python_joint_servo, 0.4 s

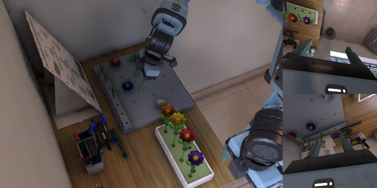R joints 82 58 -86 104 59 -69 61, 512 -335 194, 37 -6 -93, 18 98 1, 61. L joints 119 35 -90 83 -75 103 -130, 500 208 467, 0 0 -100, 0 100 0, 110. Torso joints 508. Base. Camera 812 362 1178, -24 -53 -81, -91 41 -1
right.servo_j([1.424, 1.019, -1.500, 1.809, 1.027, -1.207, 1.070])
right.gripper.move(0.061)
left.servo_j([2.083, 0.606, -1.567, 1.447, -1.311, 1.797, -2.270])
left.gripper.move(0.110)
torso.move(0.508)
base.move(0.000, 0.000, 0.000)

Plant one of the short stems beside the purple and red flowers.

right.servo_j([1.380, 1.020, -1.541, 1.498, 1.153, -0.943, 0.648])
left.servo_j([2.081, 0.606, -1.568, 1.445, -1.312, 1.797, -2.271])
